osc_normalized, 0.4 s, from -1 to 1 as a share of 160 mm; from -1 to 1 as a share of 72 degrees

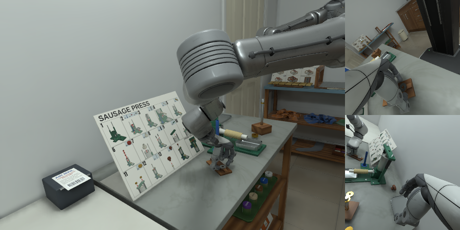R 595 -298 1022, -1 0 -100, 71 70 0, 53, tips 13 16 134, 26 85 135, 7 86 136, -11 44 71. L 458 231 758, 0 0 -100, 30 95 0, 20, tips 16 -25 122, 17 -76 123, 7 -47 80, -11 -43 71. Base. Camera 108 899 1202, 63 -72 -30, -77 -64 -7

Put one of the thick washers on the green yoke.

[0.000, 0.000, 0.000, 0.000, 0.000, 0.000, -0.02, 0.000, 0.000, 0.000, 0.000, 0.000, 0.000, 0.000, 0.000, 0.000, 0.000, 0.000, 0.000, 0.000, 0.000, 0.000, 0.000, 0.000, 0.000, 0.79, 0.008, -0.037, 0.000, 0.006, 0.043, 0.000, 0.000, 0.000, 0.000, 0.000, 0.000, 0.000, 0.000, 0.000, 0.000]
